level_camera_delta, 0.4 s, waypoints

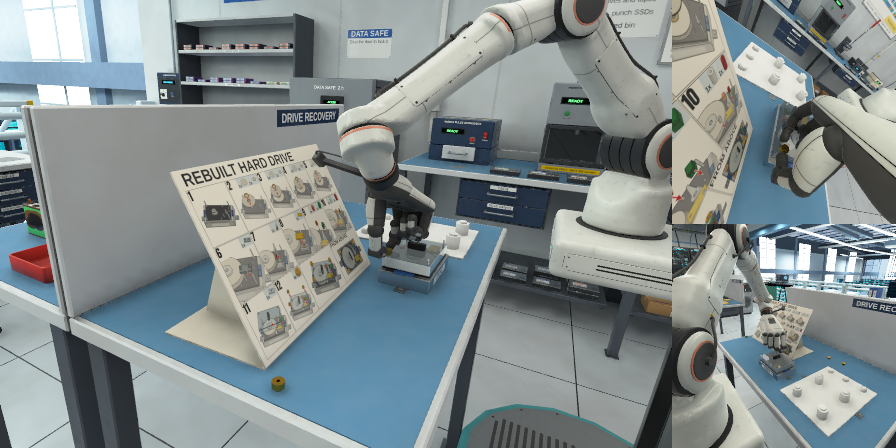R 124 317 779, 2 100 1, 64 -2 77, 9, tips 24 45 155, 32 87 157, 9 63 96, -15 61 84, -32 58 75. Base. Camera 369, 1 31 95, 100 -4 0

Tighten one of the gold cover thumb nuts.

R500498503502392501499t500501500i494501500m500499509r500496507l502498509 B500500500
